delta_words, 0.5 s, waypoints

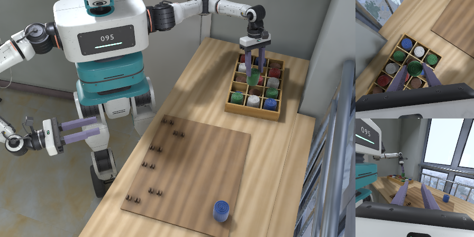R -291 894 800, 94 0 34, 34 0 -94, 44. L 343 984 1207, 10 97 -24, -91 -1 -42, 53. Base. Camera 1935, 0 73 68, 100 0 0

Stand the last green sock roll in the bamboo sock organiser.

R right 0 L right 63 down 19 away 138 ccw 3 close 3 B500500500
